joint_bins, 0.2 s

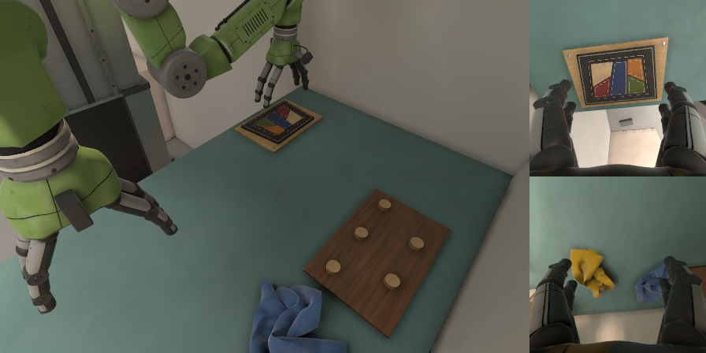R joints -15 -49 92 75 106 164 32, 370 -117 225, 0 0 -100, 0 100 0, 126, tips 18 -74 147, 18 74 147, -18 74 147, -18 -74 147. L joints 86 -32 35 113 113 156 115, 97 445 114, 0 0 -100, -3 -100 0, 126, tips 19 74 147, 18 -74 147, -18 -74 147, -18 74 147. Torso joints 809. Base. Camera 639 -101 546, -53 47 -71, 66 75 0

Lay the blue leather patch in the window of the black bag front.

done
